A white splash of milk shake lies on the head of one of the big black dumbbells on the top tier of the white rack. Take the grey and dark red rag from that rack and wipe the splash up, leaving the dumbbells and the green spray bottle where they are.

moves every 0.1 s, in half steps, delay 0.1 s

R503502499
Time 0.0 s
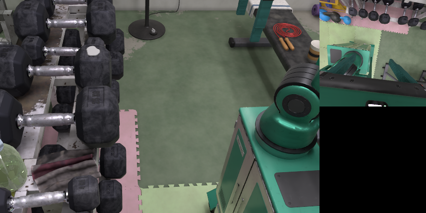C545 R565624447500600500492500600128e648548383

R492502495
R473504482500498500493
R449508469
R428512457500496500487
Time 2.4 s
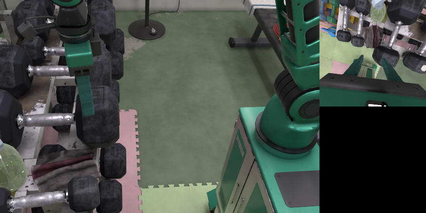C545 R460641383501600500474500597071e563544405

R437582468
R454586482
R471576493501500503500
R487558498
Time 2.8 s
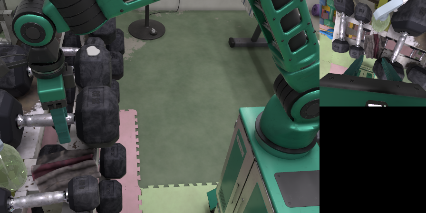C545 R447660377501600500473500596071e544554400

R496532499
R500514500
hold
hold
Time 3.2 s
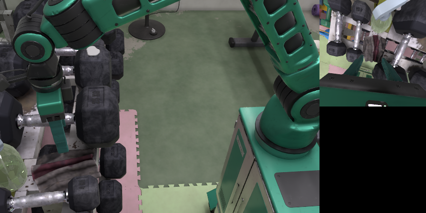C545 R446664377500600500473500596071e542555400

hold
hold
hold
R504500501
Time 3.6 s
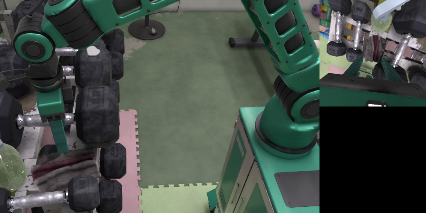C545 R446664377500600500473500596071e542555400

hold
hold
R502502501
R499518502
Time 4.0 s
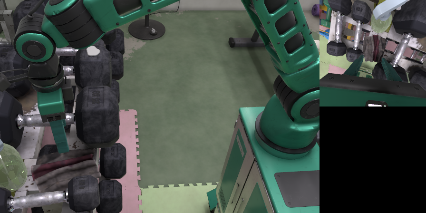C545 R446664377500600500473500596071e542555400

R495538504
R488562507
R486578507
R484590506
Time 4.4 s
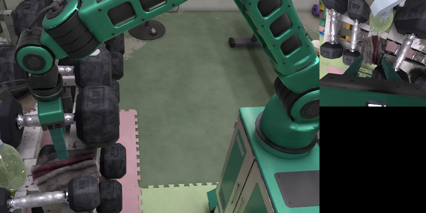C545 R444676378500600500473500596071e537559400

R488596504
R495590504
R501576503
R502558501
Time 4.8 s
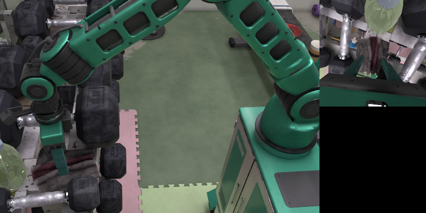C545 R442694379501600500473500596071e528566399

R501540498499498502460
R503522499499498502460
R502512501500500500490
R503504499500500500490
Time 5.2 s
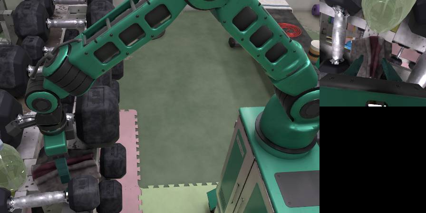C545 R442700379500600500472500596042e526569399

R503504499500500500490
R504504501500500500490
R502504501500500500490
R502504501500500500490
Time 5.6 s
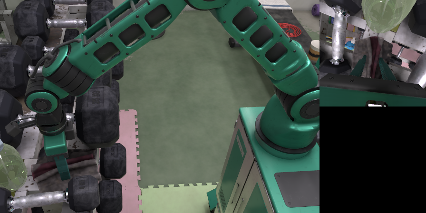C545 R442700379500600500472500596032e526569399

R503504499500500500490
R504504501500500500490
R504504501500500500490
R504504501500500500490
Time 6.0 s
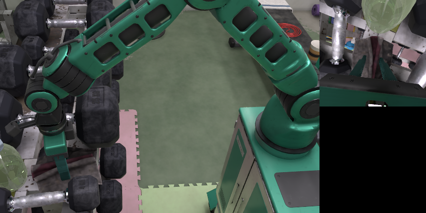C545 R442700379500600500472500596041e526569399

R503504499500500500490
R503504499500500500490
R503504499500500500490
hold
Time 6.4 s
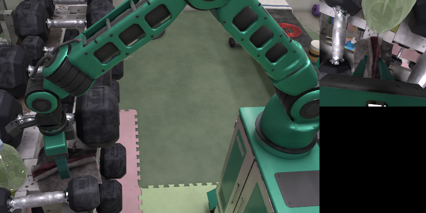C545 R442700379500600500472500596041e526569399

R502504501500500500490
R503504502500500500490
R503504502500502500490
hold
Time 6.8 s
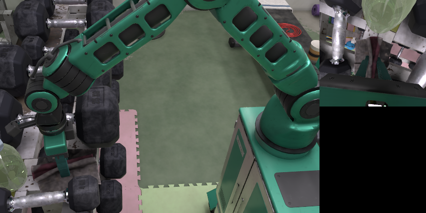C545 R442700379500600500472500596022e526569399

R503504499500500500490
R503504499500500500490
R503504499500500500490
hold
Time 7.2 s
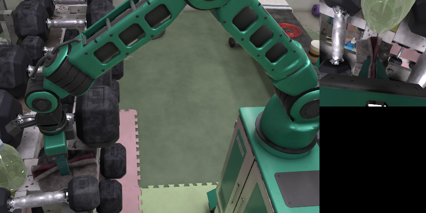C545 R442700379500600500472500596011e526569399

R503504499500500500495
R503504499500500500495
R503504499500500500495
hold
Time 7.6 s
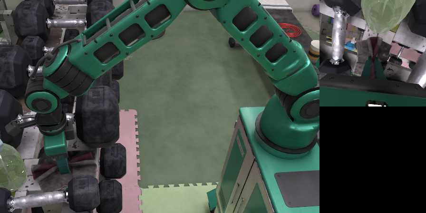C545 R442700379500600500472500596004e526569399

hold
hold
hold
hold
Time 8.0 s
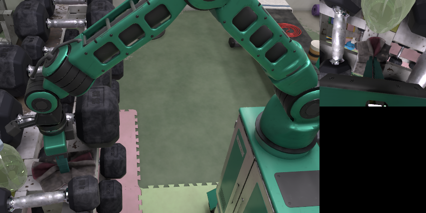C545 R442700379500600500472500596004e526569399

hold
R504480501
R504454501
R502422501
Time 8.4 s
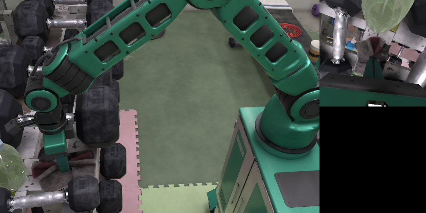C545 R442697379500600500472500596004e526568399

R500404500
R503390499
R503384499
R502384501
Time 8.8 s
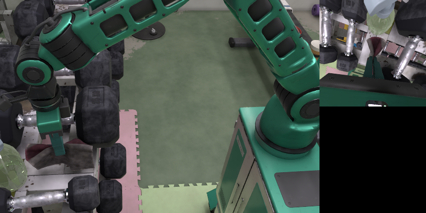C545 R442677379500600500472500596004e534561400

R503386502
R505388510
R509392523500502500500
R516408549500504500500
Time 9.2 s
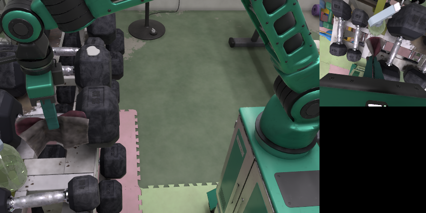C545 R442653380500600500473500596004e542555401

R524428576501508498500
R526458599501510498500
R530482608500510500500
R532500612500510500500
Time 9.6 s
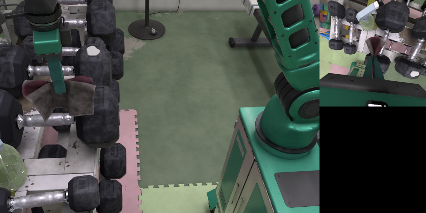C545 R446640397500600500478500598004e550550406

R532502612500512500500
R529504605500512500500
R527502597500510500500
R522502572501506498500
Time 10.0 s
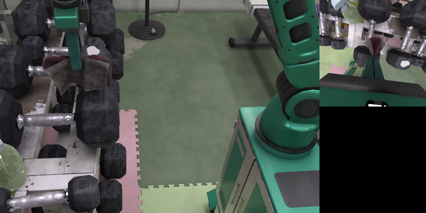C545 R452640421500600500487500599004e557547415

R515502553501504498500
R510500525
R506500509502502501500
R503500499
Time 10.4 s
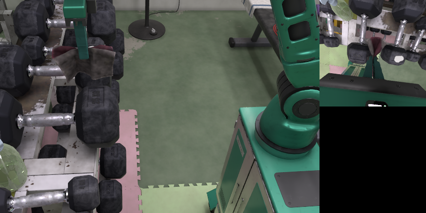C545 R454640428500600500489500599004e558547417

hold
hold
hold
hold
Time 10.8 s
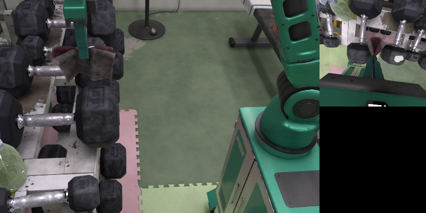C545 R454640428500600500489500599004e558546417

hold
hold
hold
hold
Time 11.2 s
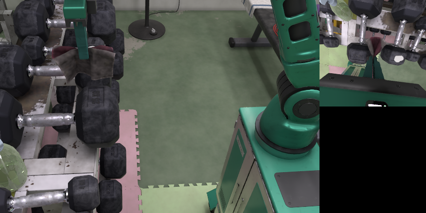C545 R454640428500600501489499599004e558546416

hold
hold
hold
hold
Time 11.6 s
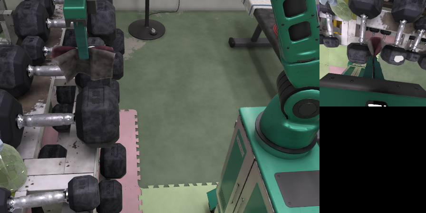C545 R454640428500600501489499599004e558546416

hold
hold
hold
R502502518
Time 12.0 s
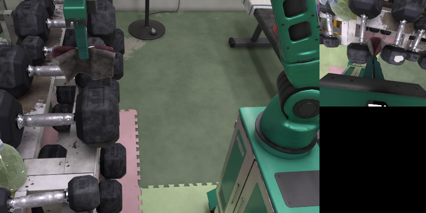C545 R454640428500600501489499599004e558546416

R503502540500502500500
R502504566
R502506580500504500500
R502508592
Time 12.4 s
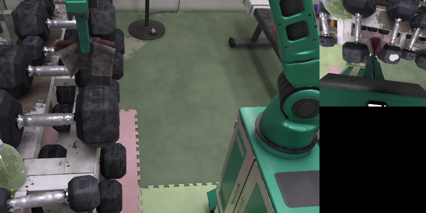C545 R454641441500600501491499600004e556548420

R500508595500504500500
R500514595499504502500
R501526589499504502500
R503542569
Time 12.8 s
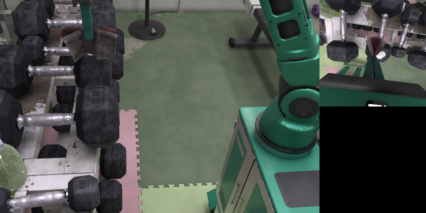C545 R454643458500600500493500600004e553550426

R503556543
R502566525
R502562511
R502552504e462526514
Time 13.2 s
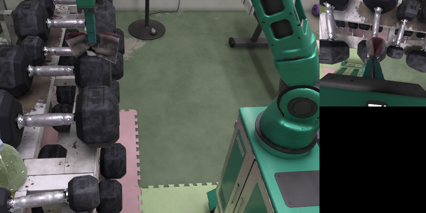C545 R453657467500600500494500600004e548554431

R502536501e466524511
R504518501500502500500e470520506
Re472518503
hold
